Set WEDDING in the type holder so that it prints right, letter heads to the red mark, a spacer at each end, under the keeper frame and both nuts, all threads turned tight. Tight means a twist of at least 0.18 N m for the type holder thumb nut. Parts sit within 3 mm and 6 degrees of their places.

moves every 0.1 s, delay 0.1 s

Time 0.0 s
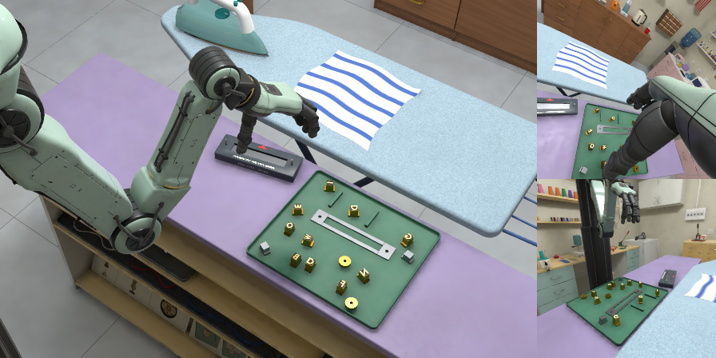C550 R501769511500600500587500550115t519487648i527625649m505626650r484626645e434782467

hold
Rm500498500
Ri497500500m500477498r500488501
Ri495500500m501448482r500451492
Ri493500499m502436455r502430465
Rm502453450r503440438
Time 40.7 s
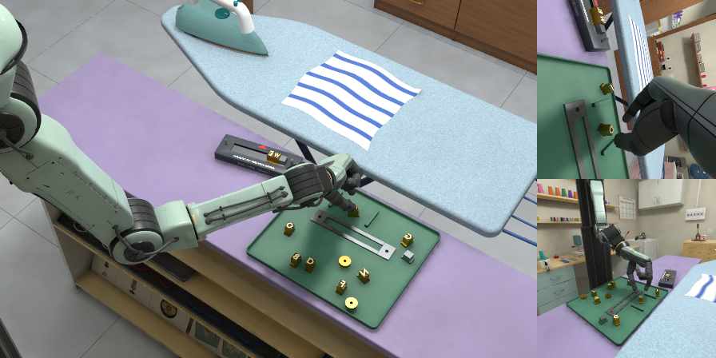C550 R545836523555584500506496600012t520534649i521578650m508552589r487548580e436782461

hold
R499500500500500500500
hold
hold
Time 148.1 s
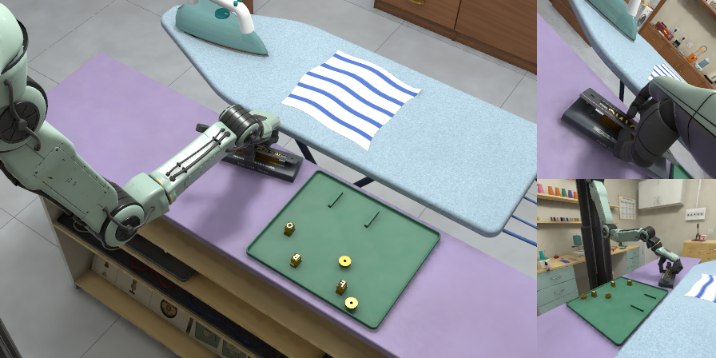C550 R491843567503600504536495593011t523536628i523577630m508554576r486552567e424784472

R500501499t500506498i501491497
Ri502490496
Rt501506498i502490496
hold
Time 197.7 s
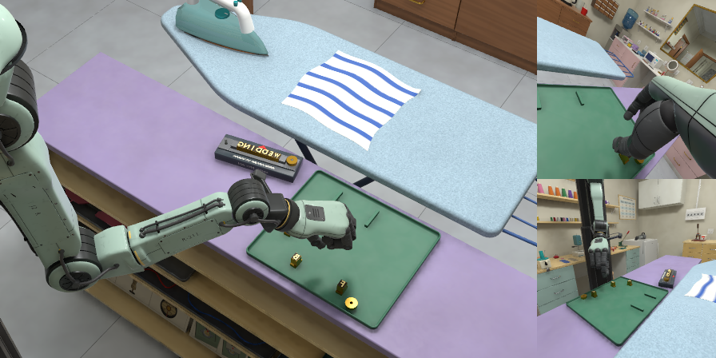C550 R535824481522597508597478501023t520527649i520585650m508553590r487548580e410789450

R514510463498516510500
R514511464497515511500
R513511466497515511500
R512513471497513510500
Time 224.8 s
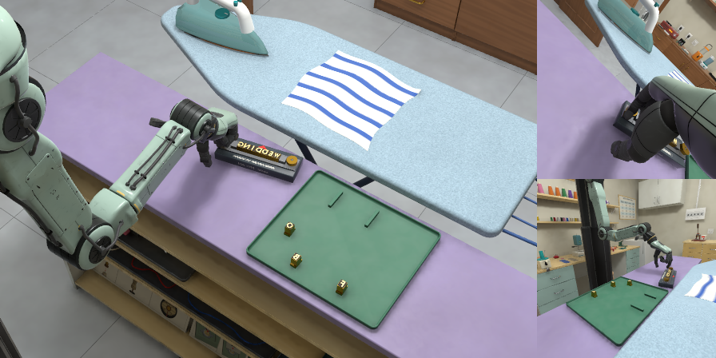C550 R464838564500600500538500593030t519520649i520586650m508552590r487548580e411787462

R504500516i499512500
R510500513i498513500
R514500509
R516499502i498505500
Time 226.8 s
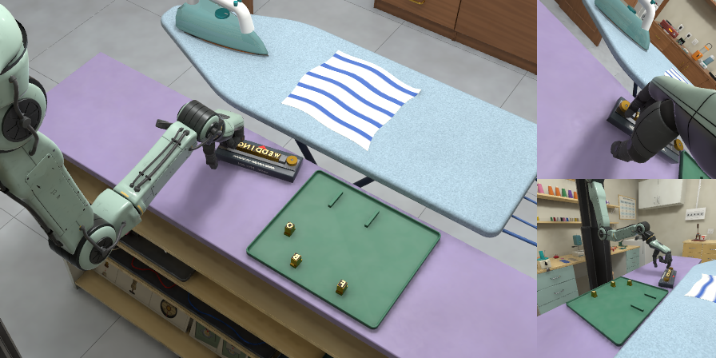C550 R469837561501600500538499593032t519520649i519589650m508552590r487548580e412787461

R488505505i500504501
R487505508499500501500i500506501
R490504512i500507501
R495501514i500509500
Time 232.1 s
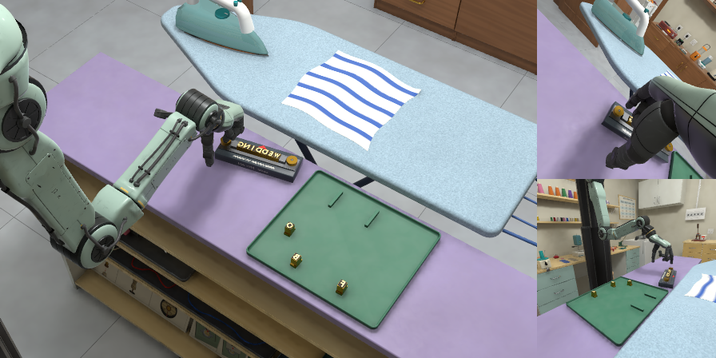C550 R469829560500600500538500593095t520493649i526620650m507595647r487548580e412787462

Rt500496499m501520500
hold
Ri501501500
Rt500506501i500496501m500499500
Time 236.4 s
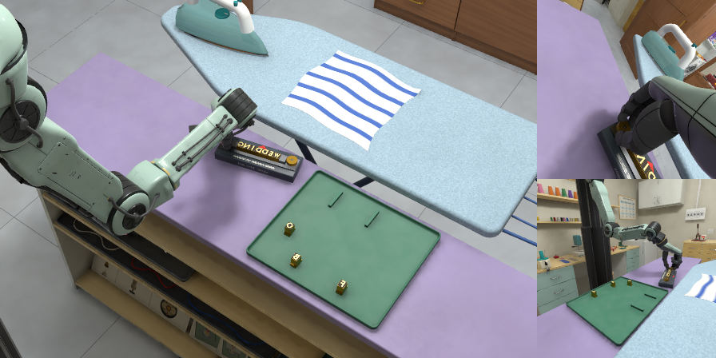C550 R472839573501600503486497599015t519539648i531572650m507573649r487548576e425782476

R501500500500518501500i497482493m500484492r500500497
R501499501500518500500r500500497
R500499501500518500500i496481492r500500497
R500499501501518500500i496482493r500501497
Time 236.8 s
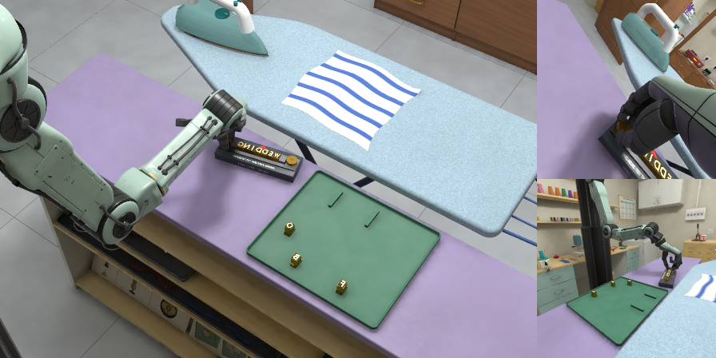C550 R472839573500600503514497599014t519539648i532572650m508573649r487548573e420784472

R500499501501518500500
R500499501500518500500t505534485r500501497
R500499501500518500500
R501499500500518500500
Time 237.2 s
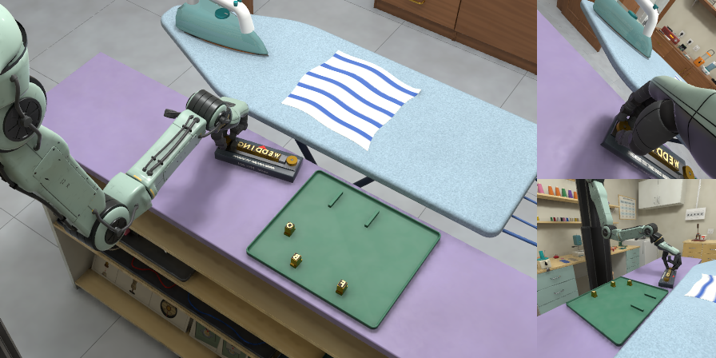C550 R472839573500600503541497591014t519539648i532572650m508573649r487550569e416785470

R501499500500518500500t506533486m499485493r500502498
R501499500500515500500
R501499500500508500500
hold
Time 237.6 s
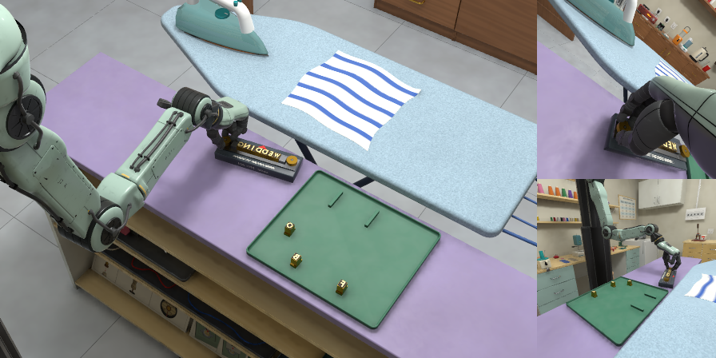C550 R471839573501600503558497581015t518539648i532571649m508573649r487552567e414786470

hold
Rt504521493i497490497m500490496
Rt501504499i500498499m500498499
Rt500499500i500501500m500501500
hold
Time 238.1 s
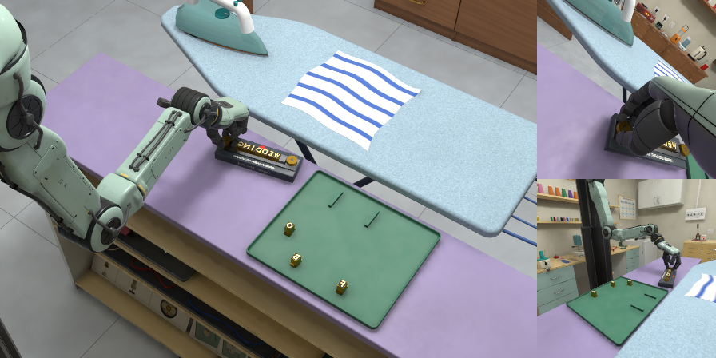C550 R472839573501600503559497581017t518537648i532572650m508574649r487552567e414786470

Ri500501500m500501500
Rt500500499m500501500
Rt500497500i500504500m500504500
Rt501493500i500510500m500509500r500498505
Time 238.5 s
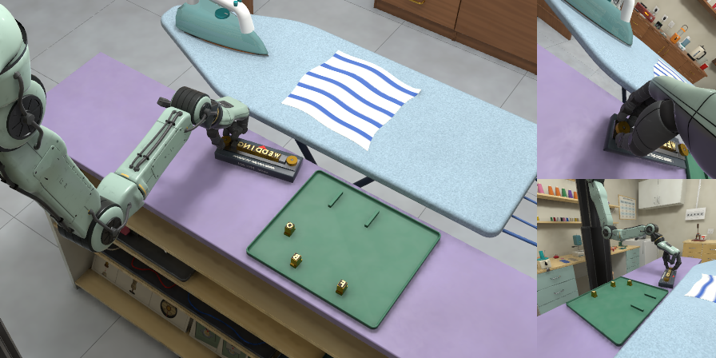C550 R472838573501600503559497581021t518535648i532573650m508576649r487552567e414786470

Rt501493500i500512499m500509500r500497508
Rt501496500i499507500m500504500r500498509
Ri499501500r500499507
hold
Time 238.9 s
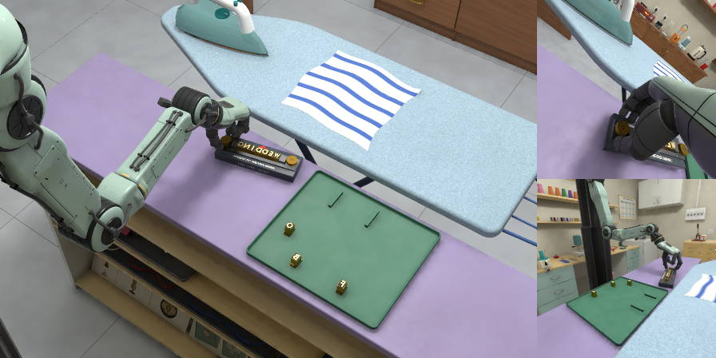C550 R472838573501600503559497581037t519528648i532585649m508584649r487549576e414786470

R500501500500496500500i499499500r500500503
R500501500500485500500m500500501
R500500500500477499500r500500501
R500499500500473499500
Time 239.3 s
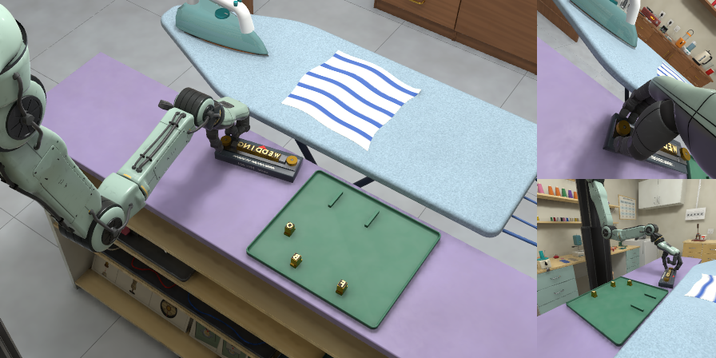C550 R472839573501600503546497589036t519528648i531583650m508584650r487549580e416785470

R501499500500472499500
R501500500500472500500
R500501500500471500500
R500499500500470499500
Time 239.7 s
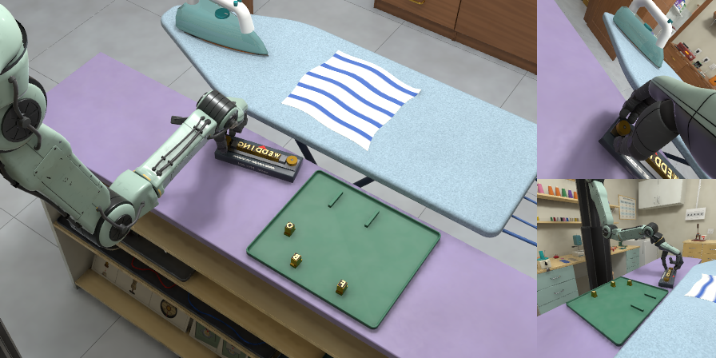C550 R472839573501600503505497600036t519528648i531583650m508584650r487549580e423783474

R501499500500478500500
hold
hold
R499499499500500500500t501499501m500499500
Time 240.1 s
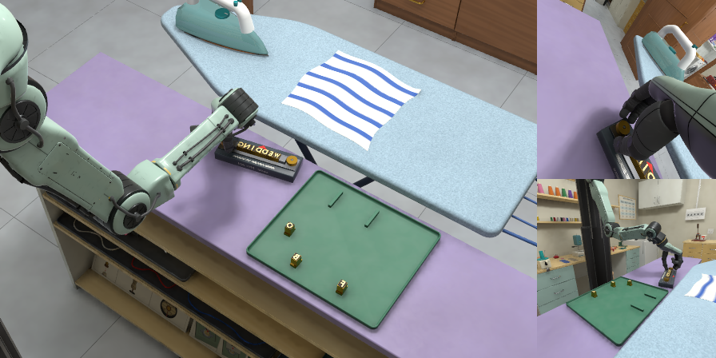C550 R472839573501600504480497598036t519528648i531583650m508584650r487549580e427781477

Rt501503501i500497501m500495500
R500500500t500507500i500494500m500492499
Rt500510500i500490500m500490500
Rt500511500i500489500
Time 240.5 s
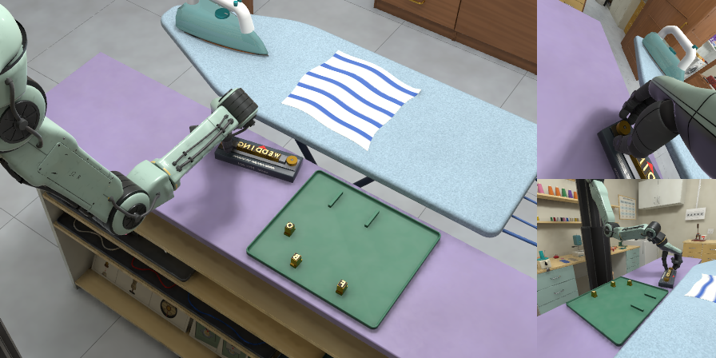C550 R472839573501600504480496598027t519533649i531579650m508577650r487549580e427781477

Rt500509500i500495500m500495500
Rt500503499i500499499m500498499
Rt502517494i498493497m499491496r500500498
Rt504529488i497486494m499485492r500500496
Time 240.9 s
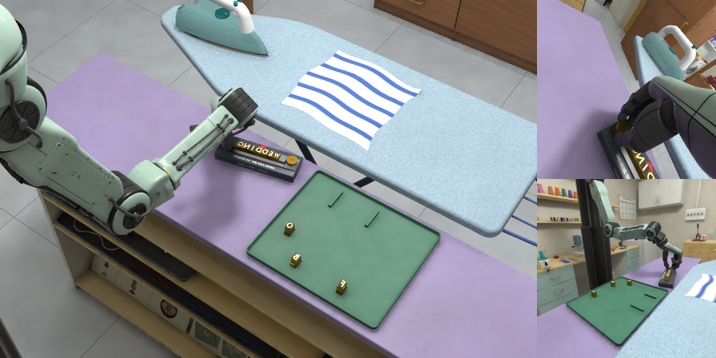C550 R472838573501600504480497598019t519537649i531574650m508574651r487549580e427781477

R500500500500505500500t504535485i497483494m499482491
R500500500500513500500t505536484i497482493m499482491r500500496
R500500501500517501500m499482491r500500497
R500500501500518501500r500500497
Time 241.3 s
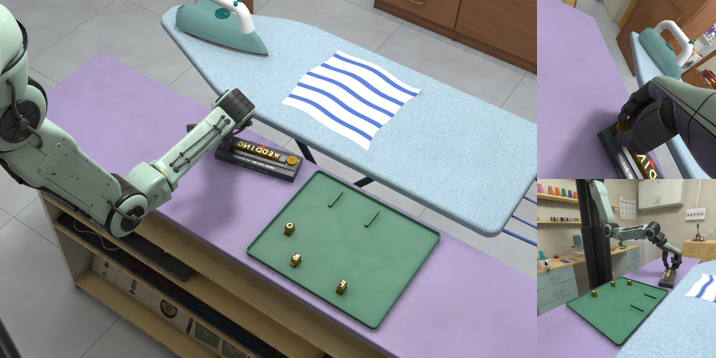C550 R472839573501600503492497600015t519539648i530573649m508573649r487549575e424783475

R500500501500519500500r500501497
R500499501501519500500
R500499501501518500500t504535484r500501497
R501500501500518500500
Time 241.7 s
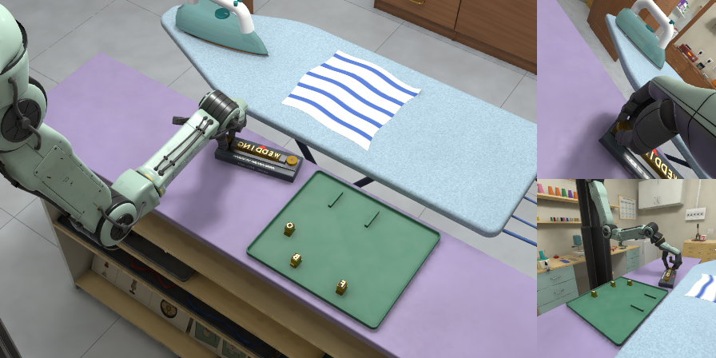C550 R472839573500600503520497598015t520539648i530573649m507573649r487550571e419785471

R501499501500518500500r500501497
R501499501500518500500
R501499500500518500500
R501499500500518500500
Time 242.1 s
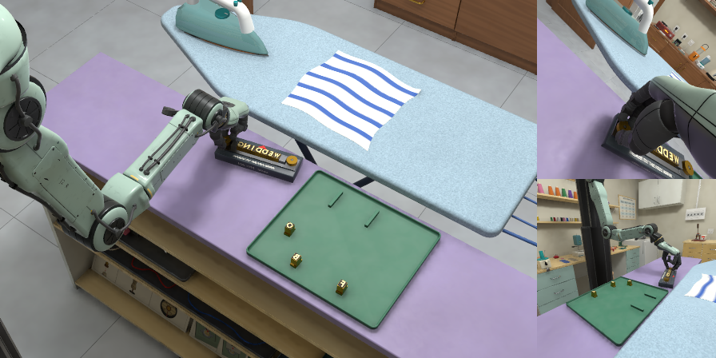C550 R471839573500600503546497589015t519539648i530573649m508573649r487551568e415786470

R501499500500513500500
hold
hold
Rt506532487i498485494m499483492r500501499
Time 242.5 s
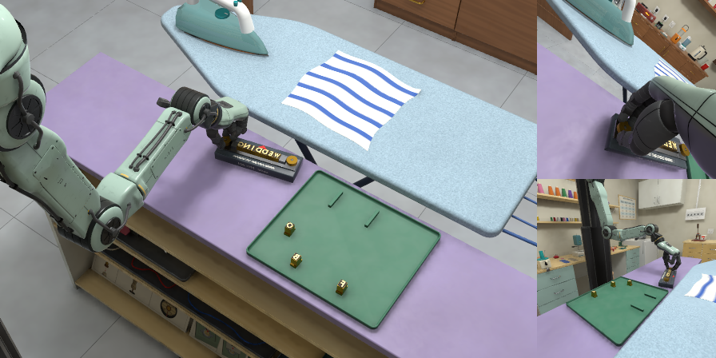C550 R471839573501600503558497581015t517539648i530572649m508573649r487551568e414786470

Rt503515496i499493498m500492497
Rt500499500i499500500m500499500r500499500
Ri499501500m500501500r500499501
hold
Rt500501500i500501500m500501500
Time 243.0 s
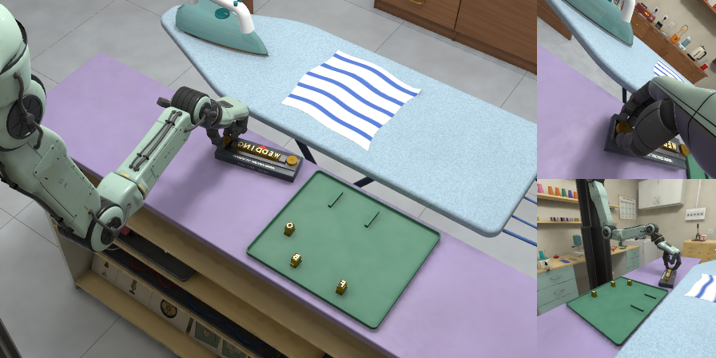C550 R472838574501600503559497581020t517535648i530574650m508575650r487551568e414786470

Rt500500499i500501500m500502500
R500501499500500500500t500495500i500505500m500506500r500500502
Rt502492500i500509500m500509500r500498506
Ri500509500m500506500r500499506
R500500500t502497500i500504500r500499507
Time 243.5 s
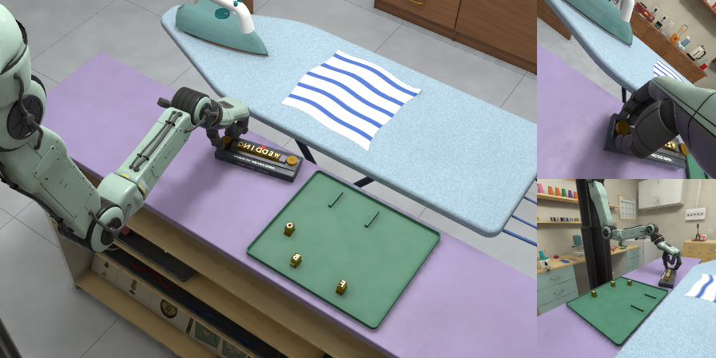C550 R472839573501600504559497581033t518530648i530581650m508582650r487549572e414786470

Rt501500500r500499506
hold
R500500500500492500500
R500500500500481500500r500500501
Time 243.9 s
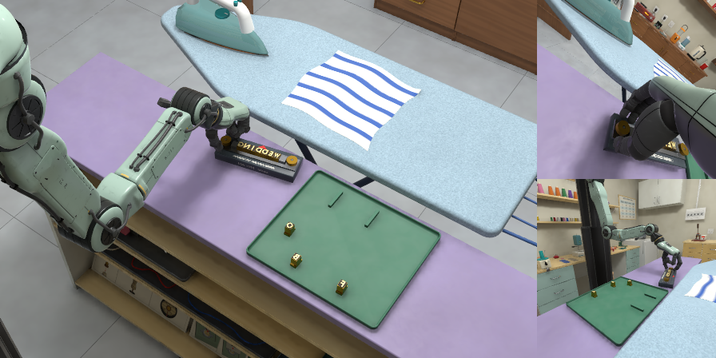C550 R472839573501600503558497582036t519528648i530584650m508584650r487548579e415786470

R501500500500475499500
R500500500500473499500
R500499500500472499500
R501500500500471500500
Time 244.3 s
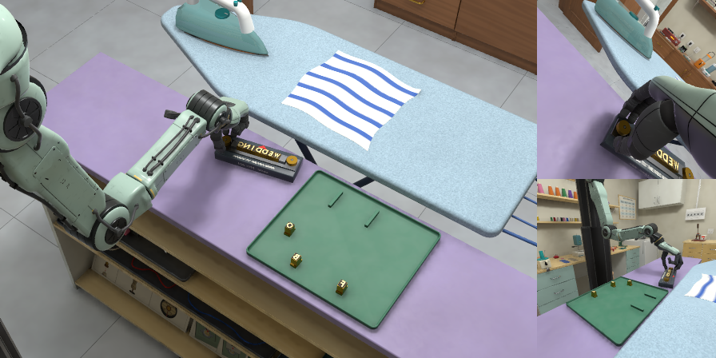C550 R472839573501600503523496597036t519529648i530584650m508584650r487548579e419784472

R501500500499470500500
R500499500500472499500
R500499500500483500500
hold
